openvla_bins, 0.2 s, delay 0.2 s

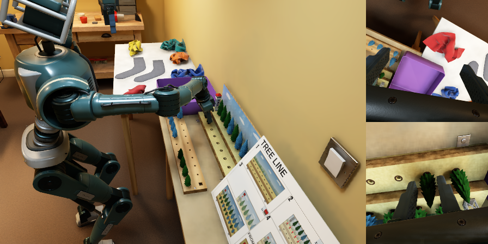R 123 -19 1206, 27 71 66, -30 -59 75, 31. L -301 -396 1022, -3 80 60, -43 -56 71, 110. Base. Camera 758, 3 -80 -61

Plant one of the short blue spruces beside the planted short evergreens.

96 126 113 128 130 129 72 128 128 128 128 128 128 255 128 128 128
